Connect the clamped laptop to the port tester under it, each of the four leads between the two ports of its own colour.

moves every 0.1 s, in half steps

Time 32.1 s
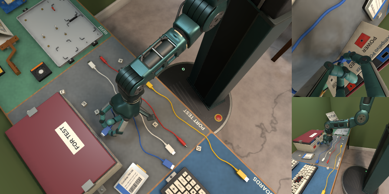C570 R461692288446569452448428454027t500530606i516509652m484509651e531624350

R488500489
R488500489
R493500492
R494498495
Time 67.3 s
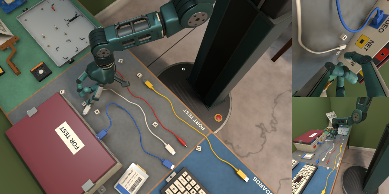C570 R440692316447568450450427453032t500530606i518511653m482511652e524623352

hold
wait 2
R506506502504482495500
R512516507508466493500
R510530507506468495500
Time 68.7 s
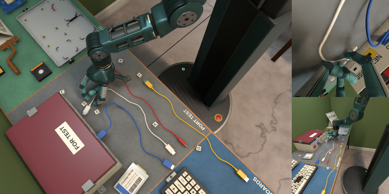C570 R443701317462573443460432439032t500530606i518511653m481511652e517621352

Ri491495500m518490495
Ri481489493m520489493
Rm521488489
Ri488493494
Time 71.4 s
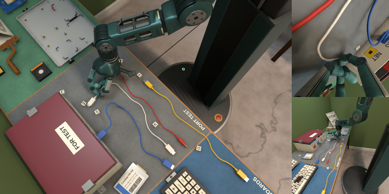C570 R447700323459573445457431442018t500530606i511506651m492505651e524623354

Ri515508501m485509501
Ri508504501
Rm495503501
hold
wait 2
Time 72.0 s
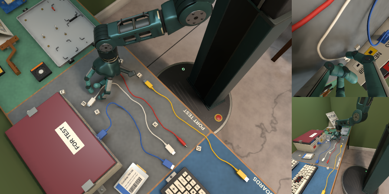C570 R447700323459573445457431442036t500530606i522513652m479512653e524623354

R500478500499496502500
R497456498496492502500
R494460495495488504500
R492478494492486504500
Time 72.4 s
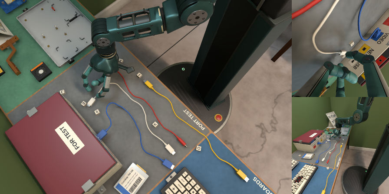C570 R446693323461571441461429441037t500530606i522513652m479512653e525623354

R494492495492490504500
hold
R500500500500498500500
hold
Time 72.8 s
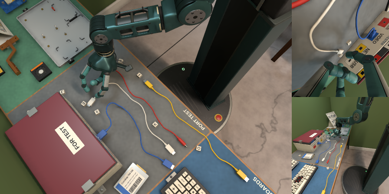C570 R446692322463568437465427441036t500530606i522513652m479512653e524623355

hold
R496514489500504500500
R492526481500508500500
R493534482
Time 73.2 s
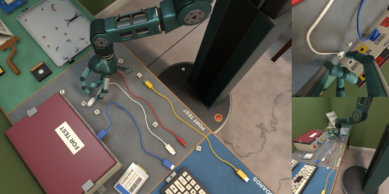C570 R445694321462568438464427442037t500530606i522513652m479512653e523623354

R496534492500504500500
R500528497
R500518500
R500508500
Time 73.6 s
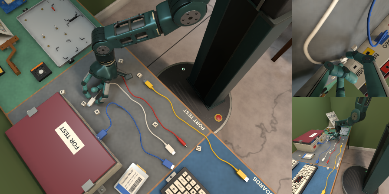C570 R444701319460568439463427443036t500530606i522513652m479512653e520622353

hold
hold
Ri491495500m509495500
Ri478487491m522487490
Ri477487490m523487489
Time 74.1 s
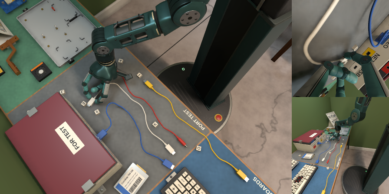C570 R444701319460568439463427443027t500530606i515508652m484509652e520622353

Ri477486485m525486483
Ri475486482m525486482
hold
Rm524486483
hold
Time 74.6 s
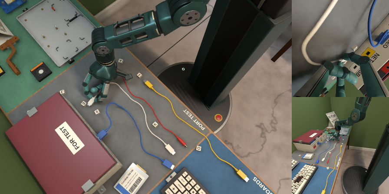C570 R444701319460568439463427443024t500530606i513508651m486508651e520622353

hold
hold
R501482498500506500500
R498464496500516500500
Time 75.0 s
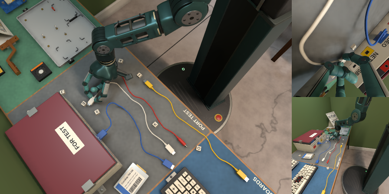C570 R444698319458568440461427444024t500530606i513508651m486508651e521622354

R488456486502528501500
R481464478500538500500
R475478476500532500500
R477492477500518500500
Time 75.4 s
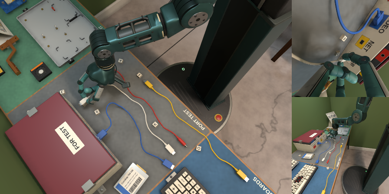C570 R440692315446568451449427454024t500530606i513508651m486508651e524623352

R485500486500508500500
R494500495
hold
hold
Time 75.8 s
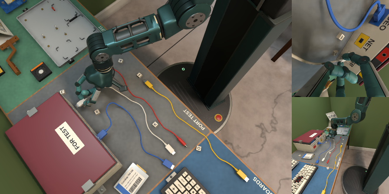C570 R438692314445568452448427455024t500530606i513508651m486508651e522623351

R495500496
R492500491
R488498489
R490498493
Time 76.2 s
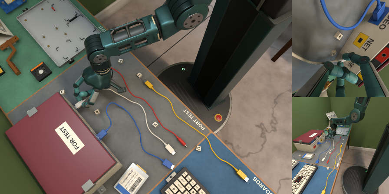C570 R437692312445568452448427455024t500530606i513508651m486508651e521622351

R492500497
R493500500
R492498501
R490498500
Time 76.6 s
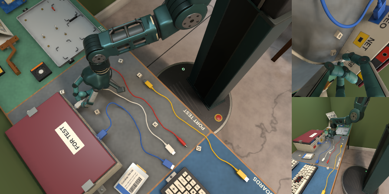C570 R436692312445569452448427455024t500530606i513507650m486508651e519622350

R491500496
R492500491499500502500
R490500487
R487500487
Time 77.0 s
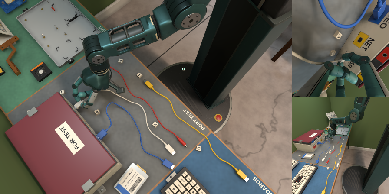C570 R436692312445568452448427455024t500530606i513507650m486508651e519622350

R488500489
hold
hold
R487500490
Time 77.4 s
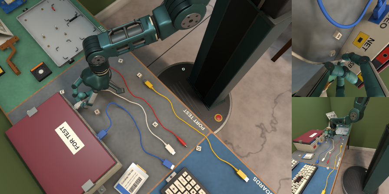C570 R436692311445568452448427455024t500530606i513507650m486508651e518622350

R486500489
R484500488
R484500488
hold
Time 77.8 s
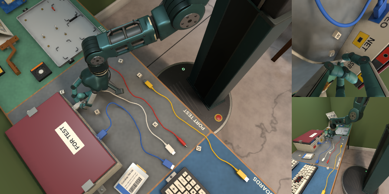C570 R435692311445568452449427455024t500530606i512507650m486508651e518621350

hold
hold
R495498496
R500498500
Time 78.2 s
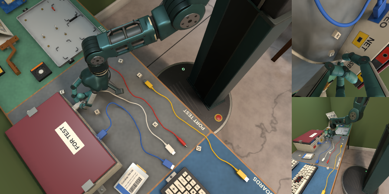C570 R435692311445568452449427455024t500530606i513507650m486508651e518621350

R503500502
R506500505
hold
hold
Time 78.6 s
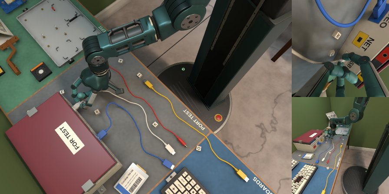C570 R435692311445568452449427455024t500530606i513507650m486508651e519622350

Ri493496495m507496495
Ri512507497m487508498
Ri512507497m488507497
Ri512507496m488507496
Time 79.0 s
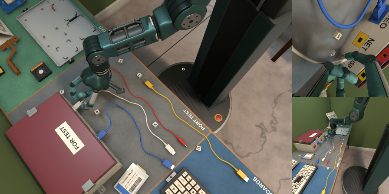C570 R436692311445568452449427455035t500530606i519511648m478513649e519622350

Ri509505502m493504501
Ri502501504m500500503
Ri499499505m503498504
hold
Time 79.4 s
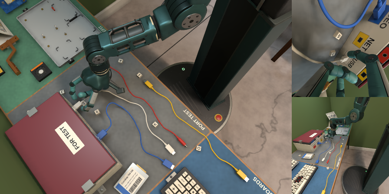C570 R436692312445568452449427455044t500530606i526515651m473515651e519622350

Rm503498501
hold
Ri499499501
hold
R502496501
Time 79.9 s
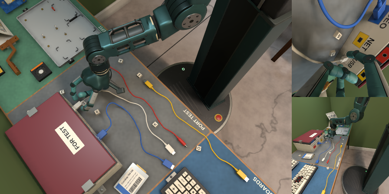C570 R436692312445568452449427455040t500530606i524514653m476514652e519622350

R516480505499496502500
R536462505498486503500
R572456495499468502500
R600460481497450500500
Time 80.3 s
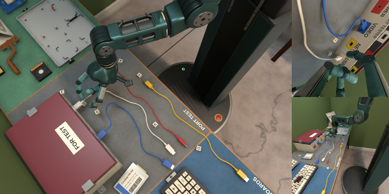C570 R447684311453567443457426448040t500530606i524514653m476514652e527623353

R615474467498438499500
R618488457501430498500
R616498450503428500500
R616504447503428500500
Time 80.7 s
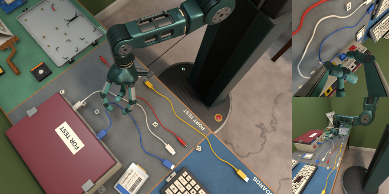C570 R473682301486568428488427433040t500530606i524514653m477514652e538624356

R616508447504428498500
R615510445504428498500
R615514445503428500500
R615518445503430500500
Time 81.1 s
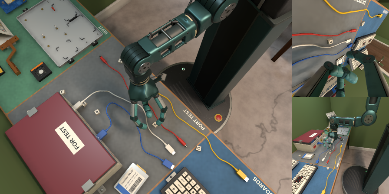C570 R496684291520570432519429433040t500530606i524514653m477514652e540624357

R607524446503436502500
R595528452502442501500
R564530466502458501500
R536528479500476500500
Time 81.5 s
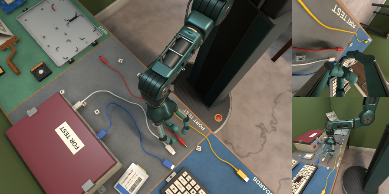C570 R517691281545572448547431446040t500530606i524514653m477514652e538624355

R514516491
hold
hold
Rt500496511
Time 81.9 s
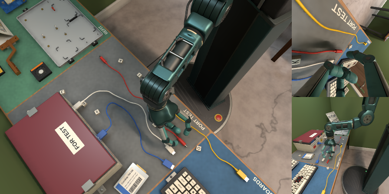C570 R518692281547572448548430447040t500530607i524514653m477514652e537624354

Rt500481533
Rt500477535
R500502500t500481523
hold
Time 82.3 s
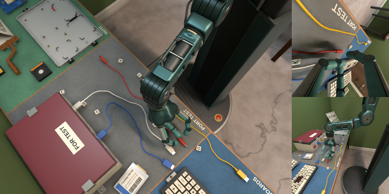C570 R518692281547572448548430447025t500507642i524514653m477514652e537624354

R500500500
hold
Rt500502497
Rt500503496
Rt500503496
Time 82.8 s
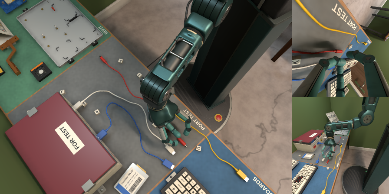C570 R518692281546572448548430447025t500508641i524514653m477514652e537624354

Rt500501497
Rt500501498
R501502498
R508514493
R514526488
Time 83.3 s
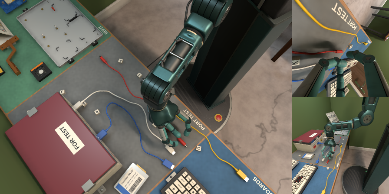C570 R519693280546572448548430447026t500509638i524514653m477514652e537624353

R513534490500502500500
R508534493
R504526498t500499501
R500518500
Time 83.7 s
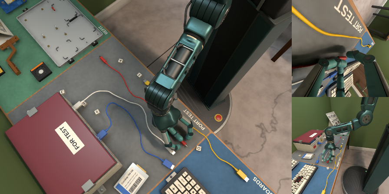C570 R521700278546572448547430446026t500510637i524514653m477514652e536624352

Rt500500499
Rt500498496
Rt500494498
Rt500492499
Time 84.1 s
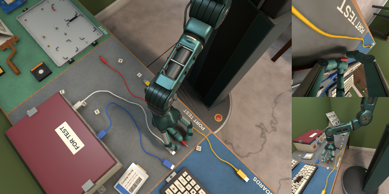C570 R521701278546572448548430446027t500511632i524514653m477514652e536624351

Rt500496505
Rt500497505i489494500m511493501
Ri481489495m518489496
Rt500496501i480488494m519489495
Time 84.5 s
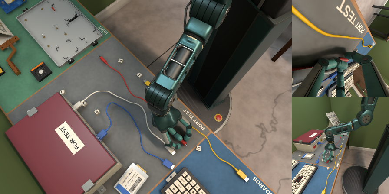C570 R521701278546572448548430446014t500511632i515509652m485509652e536624351

Rt500495498i483490492m516491493
Rt500492500i478488488m521488489
Rt500492500i478487487m521488488
Rt500498504m521488487
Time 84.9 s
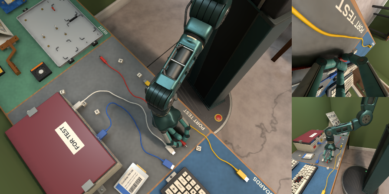C570 R521700278546572447548430446006t500508627i511506652m489506652e536624351

Rt500500507
hold
Rt500500506
hold
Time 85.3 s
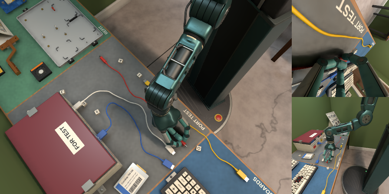C570 R521700278546572447548430446007t500510634i511507653m489506652e536624351

hold
Rt500499501
Rt500504494
Rt500516482
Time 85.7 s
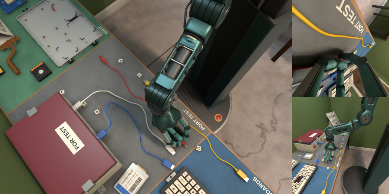C570 R521700278546571447547430447008t500512632i511507653m489506652e536624351

Rt500519474
Rt500514478
hold
Rt500502495
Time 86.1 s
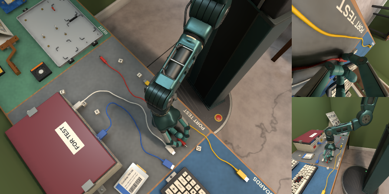C570 R520700278546571447547430447020t500529607i511507653m489506652e536624351

Rt500500497
hold
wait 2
R499484502502508501500
R495462504504518501500
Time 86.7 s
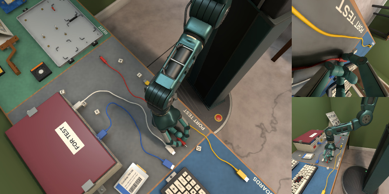C570 R520699279545572447546430445020t500529605i511506653m489506652e536624352

R484444505504536501500
R471444508505550504500
R460458510506558505500
R454476508510562503500
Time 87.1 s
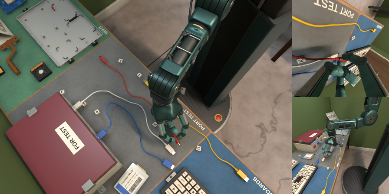C570 R514689280524575438527434430020t500529605i511506653m489506652e540624358

R448490506512564501500
R446496502512564501500
R445500503510562500500
R445504503511562498500
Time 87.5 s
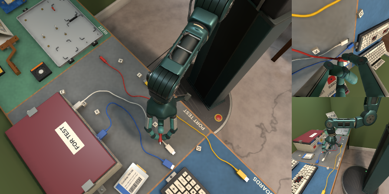C570 R504687281498580439496439421020t500529605i511506653m489506652e539624357

R443504502511564498500
R441504498511564496500
R435506493509564494500
R428508485509562494500
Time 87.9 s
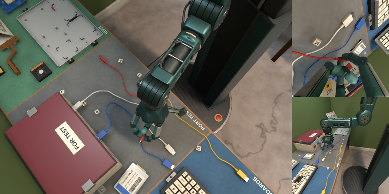C570 R489689281472585455454447429020t500529605i511506653m489506652e534624349

R427512474509552494500
R429514468506538495500
R445512470502522497500
R465508476500510500500
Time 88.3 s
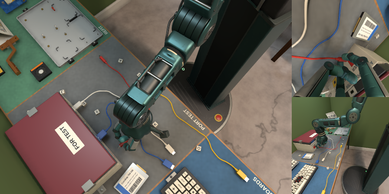C570 R474691275463588469433452443020t500529605i511506653m489506652e523620335

R485502486
hold
R502500501
hold
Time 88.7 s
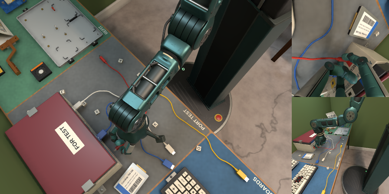C570 R472692274462587469433451444020t500529605i511506653m489506652e521619333

hold
hold
R493500492501500498500
R487498487
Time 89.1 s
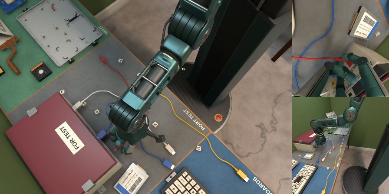C570 R472692273463588469433452444020t500529605i511506653m489506652e520619332

R487498487
R490500493
R494500495
R492498497
